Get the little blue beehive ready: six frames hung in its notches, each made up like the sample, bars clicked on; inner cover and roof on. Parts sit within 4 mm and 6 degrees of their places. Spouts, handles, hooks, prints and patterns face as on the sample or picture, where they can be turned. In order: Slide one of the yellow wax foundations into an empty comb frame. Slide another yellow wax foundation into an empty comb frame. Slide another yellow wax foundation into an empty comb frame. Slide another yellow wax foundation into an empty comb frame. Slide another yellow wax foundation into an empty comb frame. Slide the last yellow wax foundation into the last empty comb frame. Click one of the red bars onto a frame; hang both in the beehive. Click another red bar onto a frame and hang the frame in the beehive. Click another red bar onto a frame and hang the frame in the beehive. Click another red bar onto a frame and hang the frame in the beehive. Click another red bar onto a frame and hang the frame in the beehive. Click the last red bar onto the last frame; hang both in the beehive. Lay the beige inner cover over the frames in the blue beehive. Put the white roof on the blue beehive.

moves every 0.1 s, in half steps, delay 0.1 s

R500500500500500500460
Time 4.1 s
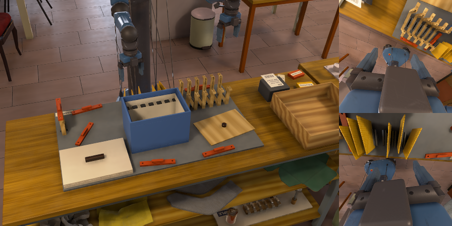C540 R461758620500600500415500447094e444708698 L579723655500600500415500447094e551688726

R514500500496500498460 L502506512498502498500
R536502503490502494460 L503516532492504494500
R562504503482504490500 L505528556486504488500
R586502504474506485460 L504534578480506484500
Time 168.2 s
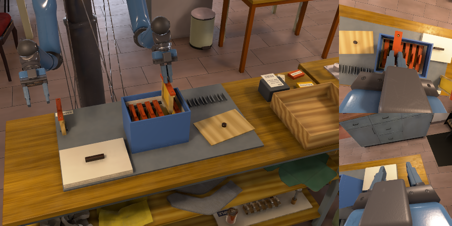C540 R383719519528554421406500467058e366739627 L505724562515586452404500471011e475721651

hold
L502516501
L503536502498500499500
L502554501
L502566501
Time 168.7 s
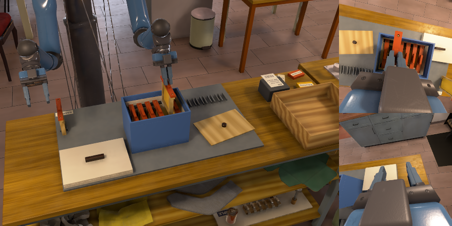C540 R383719519528554421406500467058e366739627 L506728562515586452404500471011e475722653

L500574500
L500576500
L499576502
L499570502
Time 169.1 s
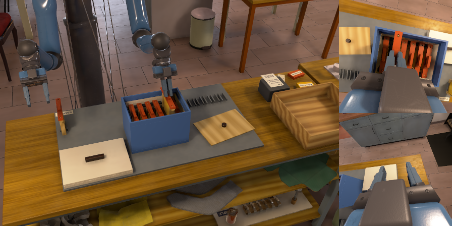C540 R383719519528554421406500467058e366739627 L506744562515586451404500471011e473727659

L500552500
L500534500
L500524500
L499520502
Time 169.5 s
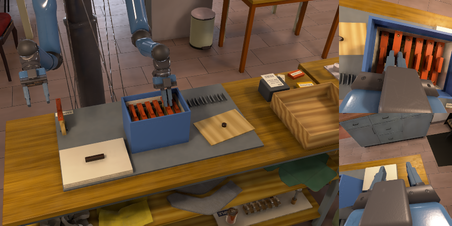C540 R383719519528554421406500467058e366739627 L506756562515586451404500471011e472729663

L499512502
hold
hold
L500500500500500500510
L500500500500500500508
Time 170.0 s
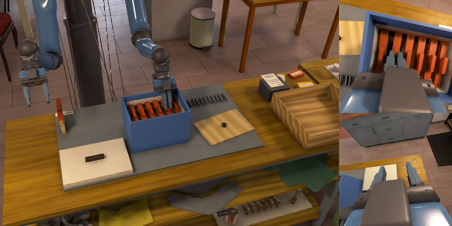C540 R383719519528554421406500467058e366739627 L506759562515586451404500471011e471730664

hold
hold
hold
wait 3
L500478500
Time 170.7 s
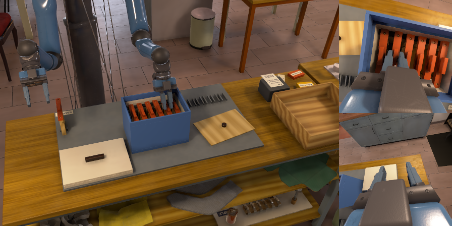C540 R383719519528554421406500467058e366739627 L506759562515586451404500471019e471730664

L500456500
L500442500
L502436501500500500521
L515432503500496500500
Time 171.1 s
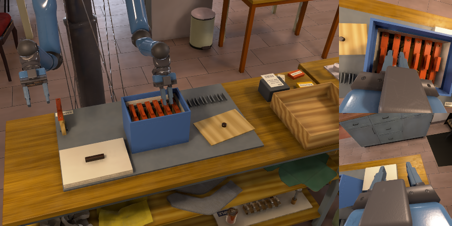C540 R383719519528554421406500467058e366739627 L506751562515586451404500471019e472728662

L533438506500494500500
L561470511500488500500
L586506517498482499500
L598524518498480499500
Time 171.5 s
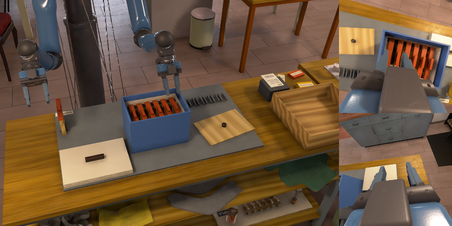C540 R383719519528554421406500467058e366739627 L513740564518586452406500465040e476725658

L599526516498478499500
L597524515497476498500
L597522512497474498500
L600520512497470498500
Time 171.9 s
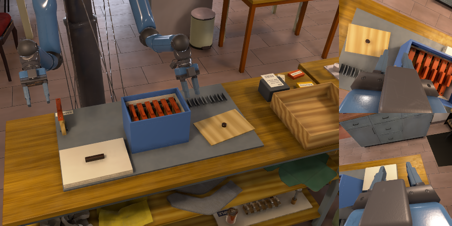C540 R383719519528554421406500467058e366739627 L535745567527585455413500450040e483724659

L601518513495468497500
L600514515495470497500
L597512515497472498500
L594516516498474499500
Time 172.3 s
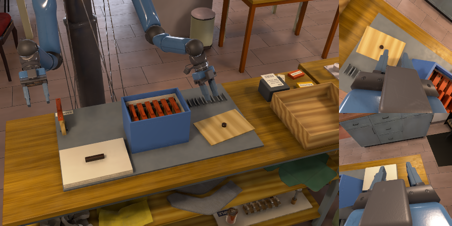C540 R383719519528554421406500467058e366739627 L557749570538583459427500432040e491720658

L583524515498478499500
L552534510500486497500
L520538502
L503524500
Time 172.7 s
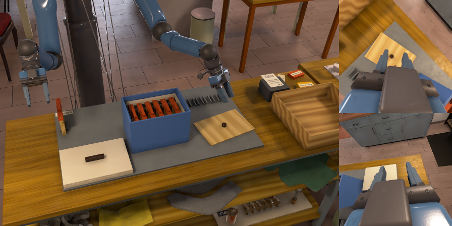C540 R383719519528554421406500467058e366739627 L575755573544583465439500421040e498713655

hold
hold
hold
R500500500 L499502502
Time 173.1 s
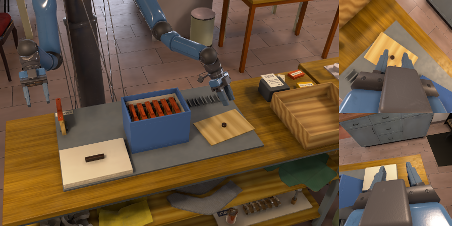C540 R383719519528554421406500467058e366739627 L575758573545582465439500421040e498713655

R500508500e500508500 L499510502e499510502
R500524500e500524500 L500522500e500524500
R500538500e500538500 L500538500e500538500
R500548500e499544504 L500548500e500542500
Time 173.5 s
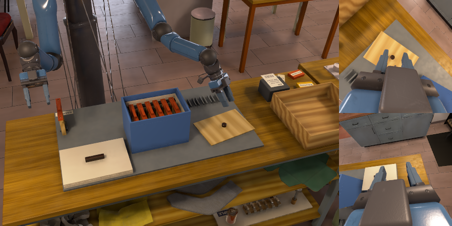C540 R383722519528554421406500467058e366741627 L575761573545582465439500421040e498716655

R500550500e500542507 L500550500e500542500
R500544500e499540504 L500544500e500540500
R499538502e500540500 L500538500e500540500
R499538502e500540500 L500538500e500542500
